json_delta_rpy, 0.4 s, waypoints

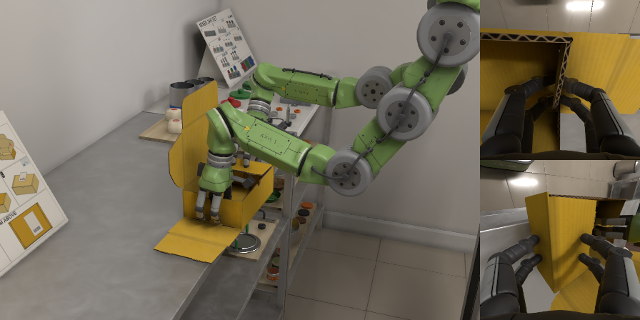R 549 -91 72, 3 60 -80, 4 80 60, 63, tips 18 -39 147, 18 40 146, -18 39 146, -18 -39 147. L 563 120 17, 12 0 -99, 4 100 0, 0, tips 18 2 143, 18 -13 143, -18 -7 143, -18 6 143. Base. Camera 114 1332 720, 28 -88 -39, -95 -31 3

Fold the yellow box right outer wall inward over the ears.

{"right": {"position": {"x": -0.7, "y": -0.7, "z": -12.0}, "rotation": {"roll": -5.8, "pitch": 0.4, "yaw": 0.7}, "grip": 0.36, "thumb": {"thumb_x": 0.0, "thumb_y": 7.0, "thumb_z": -1.0}, "index": {"index_x": 0.0, "index_y": -10.1, "index_z": -1.0}, "middle": {"middle_x": 0.0, "middle_y": -9.9, "middle_z": -0.8}, "ring": {"ring_x": 0.0, "ring_y": 10.0, "ring_z": -1.0}}, "left": {"position": {"x": -3.1, "y": 0.5, "z": -2.7}, "rotation": {"roll": 0.0, "pitch": 2.9, "yaw": 0.7}, "thumb": {"thumb_x": 0.0, "thumb_y": -4.0, "thumb_z": -1.3}, "index": {"index_x": 0.0, "index_y": 6.0, "index_z": -3.0}, "middle": {"middle_x": 0.0, "middle_y": 12.7, "middle_z": -5.3}, "ring": {"ring_x": 0.0, "ring_y": -13.2, "ring_z": -6.5}}, "base": {"forward": -0.2, "left": 0.1, "turn_left": 0.0}}
